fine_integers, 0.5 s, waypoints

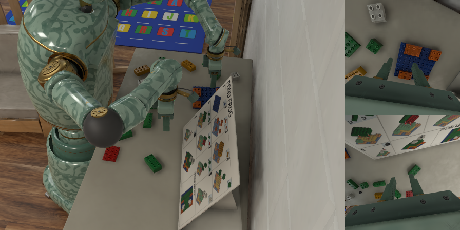R 420 -201 903, 0 -1 -100, 11 -99 1, 36. L 549 162 797, 1 0 -100, 11 -99 0, 52. Base. Camera 566 -1023 1790, -11 69 -71, 99 15 0
41957,-20062,90271,31312,1692,-2,3566,54874,16185,79678,31348,1671,80,5170,0,0,0

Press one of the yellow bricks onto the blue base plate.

41946,-20048,90272,31301,1691,5,3566,49198,19522,81216,31309,1670,63,5170,1,-1,-2
